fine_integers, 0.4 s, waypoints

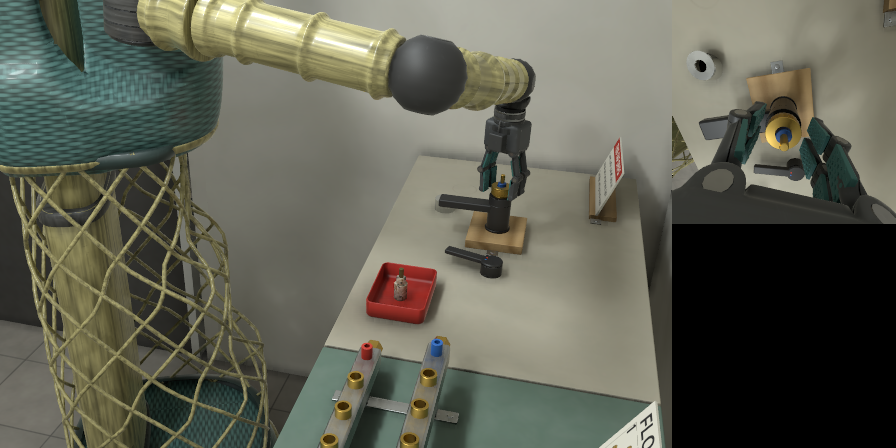R 767 -155 124, 0 0 -100, 65 -76 0, 56. Base. Camera 203 -1614 842, 12 87 -47, 99 -14 0
76680,-15454,12355,29453,10860,24,5637,0,0,0

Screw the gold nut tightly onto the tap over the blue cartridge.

76641,-15460,12345,22762,21645,46,5639,-1,0,-4
